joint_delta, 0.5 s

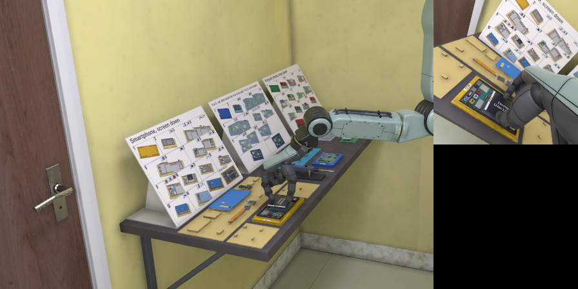R joints -35 -5 105 -20 -70 35, 477 221 45, -2 1 -100, 100 3 -2, 21, tips 19 28 149, 20 83 150, 9 54 76, -13 52 68. Torso joints 770. Base. Camera -142 1501 649, 52 -80 -29, -85 -52 -9

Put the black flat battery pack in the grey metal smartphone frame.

R508495495511512498485t501514497i502487497m500500500r500500500 B500500500
